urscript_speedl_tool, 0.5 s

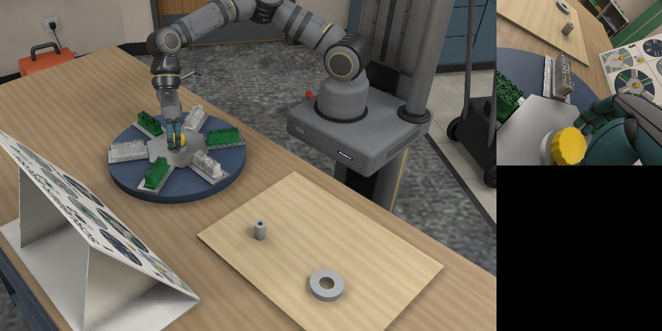R -172 668 920, -1 100 1, 10 2 -99, 51, tips 13 8 104, 18 71 105, 3 71 105. Base. Camera 726, 0 63 77, 100 0 0

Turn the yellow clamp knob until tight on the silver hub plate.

speedl(in_tool([0.000, -0.001, 0.002, -0.01, 0.00, -1.01]), a=5)
rq_move(94)
set_thumb([0.000, 0.000, 0.000])
set_index([0.000, 0.000, 0.000])
set_middle([0.000, 0.000, 0.000])
set_base([0.000, 0.000, 0.000])
